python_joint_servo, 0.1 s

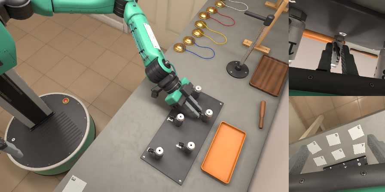R joints 107 28 -87 98 -73 99 -108, 551 -76 240, 0 0 -100, 0 100 0, 110. L joints 56 63 -63 94 28 -45 67, 755 468 41, 84 13 -52, -23 97 -13, 17. Torso joints 579. Camera 845 105 694, -36 36 -86, 72 70 -1
right.servo_j([1.874, 0.484, -1.516, 1.714, -1.276, 1.723, -1.882])
right.gripper.move(0.110)
left.servo_j([0.981, 1.096, -1.103, 1.642, 0.497, -0.780, 1.165])
left.gripper.move(0.017)
torso.move(0.579)

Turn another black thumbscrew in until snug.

left.servo_j([1.063, 1.115, -1.220, 1.638, 0.498, -0.749, 0.744])
